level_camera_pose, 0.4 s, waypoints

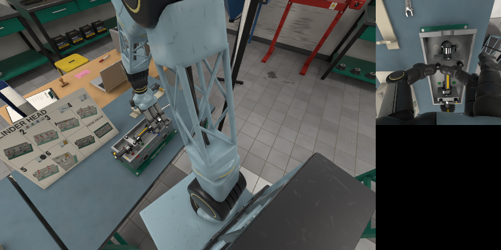R -203 628 536, -1 100 0, 75 0 -67, 5, tips 0 -16 158, 30 101 174, 0 13 161, -30 99 175. Base. Camera 780, 0 79 61, 100 0 0
R449657384499600500575500433005t500500500i500500500m500500500r500500500 B500500500

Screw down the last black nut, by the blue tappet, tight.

R449657384500600500584500445005t500499500m500501500
